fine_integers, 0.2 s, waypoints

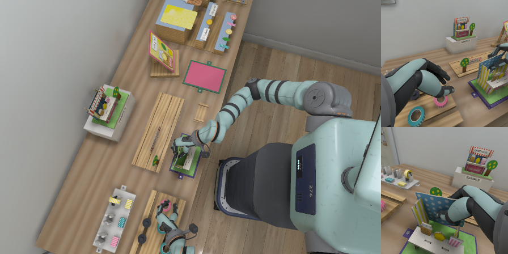R 487 -46 923, 17 55 -81, 97 -22 6, 0, tips 13 31 104, 17 42 105, 4 44 104. L 478 144 964, -10 -64 -76, -99 15 0, 15, tips 13 -26 105, 18 -53 106, 3 -53 106. Base. Camera 415 85 1809, 4 -28 -96, -99 -15 0
48694,-4635,92336,-21029,-17096,-7239,0,1276,3132,10408,1738,4224,10544,366,4429,10436,47760,14391,96362,16549,-19303,6007,1475,1269,-2581,10464,1802,-5316,10568,314,-5317,10553,0,0,0

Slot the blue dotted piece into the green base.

48656,-4735,92243,-21041,-17087,-7210,0,1155,3504,10302,1731,4278,10486,370,4334,10393,47780,14358,96365,16551,-19305,6002,1442,1271,-2558,10467,1798,-5286,10568,316,-5363,10506,-13,-11,-1
